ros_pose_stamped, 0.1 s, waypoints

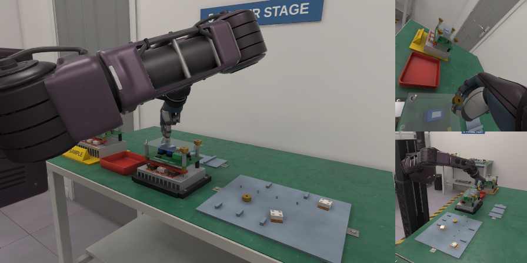R 519 37 126, 0 -1 -100, 59 81 -1, 13, tips 14 26 104, 20 53 105, 5 51 105, -9 33 49, -18 34 44. Base. Camera -59 -476 324, 80 55 -24, 57 -82 2
pose: {position: {x: 0.5192, y: 0.0370, z: 0.1257}, orientation: {x: 0.309, y: 0.951, z: -0.004, w: 0.002}}
gripper: {position: 0.0135}
thumb: {thumb_x: 0.0138, thumb_y: 0.0264, thumb_z: 0.1036}
index: {index_x: 0.0196, index_y: 0.0535, index_z: 0.1051}
middle: {middle_x: 0.0047, middle_y: 0.0515, middle_z: 0.1046}
ring: {ring_x: -0.0085, ring_y: 0.0334, ring_z: 0.0489}
little: {little_x: -0.0182, little_y: 0.0343, little_z: 0.0442}
base: {forward: 0.0000, left: 0.0000, turn_left: 0.000}

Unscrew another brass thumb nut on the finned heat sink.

pose: {position: {x: 0.5195, y: 0.0368, z: 0.1254}, orientation: {x: 0.009, y: 1.000, z: -0.002, w: 0.001}}
gripper: {position: 0.0005}
thumb: {thumb_x: 0.0127, thumb_y: 0.0433, thumb_z: 0.0976}
index: {index_x: 0.0181, index_y: 0.0427, index_z: 0.1017}
middle: {middle_x: 0.0046, middle_y: 0.0443, middle_z: 0.1019}
ring: {ring_x: -0.0084, ring_y: 0.0343, ring_z: 0.0481}
little: {little_x: -0.0181, little_y: 0.0351, little_z: 0.0425}
base: {forward: 0.0003, left: 0.0007, turn_left: 0.000}
